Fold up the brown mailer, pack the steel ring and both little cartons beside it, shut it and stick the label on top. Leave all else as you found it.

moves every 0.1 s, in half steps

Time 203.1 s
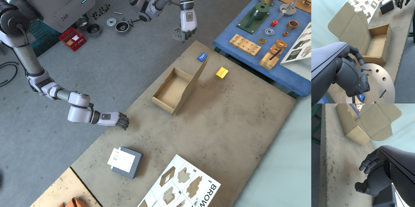C570 R444688293533591477593471521032t515524624i523570625m505570625r487571622l467572610e339662341 L528651400500600499485501599009t516470609i522435610m505455563r488458556l472460551e475655456

L486536399502526500500
L484532399502530498500
L482530395502534498500
L480524398500534500500
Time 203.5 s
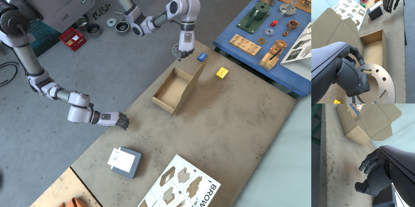C570 R444688293533591477593471521032t515524624i523570625m505570625r487571622l467572610e339662341 L524660375499600500509500600009t516470609i522435610m505455563r488458556l472460551e468653429

L479518406500536500500
L480514414500538498500
L482508426500536498500
L483506430500538498500
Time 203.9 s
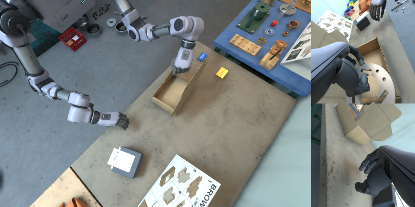C570 R444688293533591477593471521032t515524624i523570625m505570625r487571622l467572610e339662341 L520664356499600500536501593009t516470609i522435610m505455563r488458556l472460551e467646413

L483502434502538498500
L486500443502534500500
L491498465500522500500
hold
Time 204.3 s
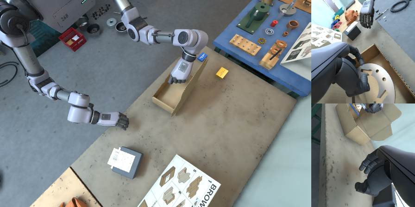C570 R444688292533591477593471521032t515524624i523570625m505570625r487571622l467572610e339662341 L517665345499600500557500582009t516469609i522435610m505455563r488458556l472460551e469637404

hold
hold
L502538500
L502578500
